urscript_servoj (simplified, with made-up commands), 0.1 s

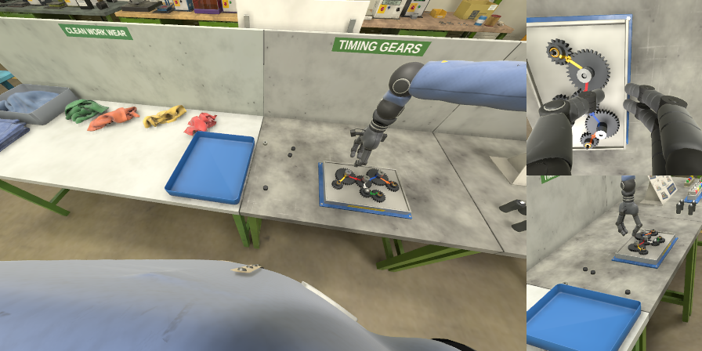R joints 101 35 -113 100 -72 6 148, 778 -190 103, 0 0 -100, 99 11 0, 32, tips 0 -28 176, 15 27 178, -15 27 178. Torso joints 720. Base. Camera 126 21 716, 54 21 -81, 35 -93 -1
servoj([1.7635, 0.6060, -1.9770, 1.7519, -1.2539, 0.0981, 2.5903])
rq_move(201)
set_thumb([0.000, -0.028, 0.176])
set_index([0.015, 0.027, 0.178])
set_middle([-0.015, 0.027, 0.178])
set_torso([0.720])
set_base([0.000, 0.000, 0.0000])

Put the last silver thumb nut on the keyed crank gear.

servoj([1.7679, 0.5215, -1.9923, 1.7228, -1.2260, 0.1203, 2.3237])
rq_move(202)
set_index([0.015, 0.026, 0.178])
set_base([0.000, 0.000, 0.0002])
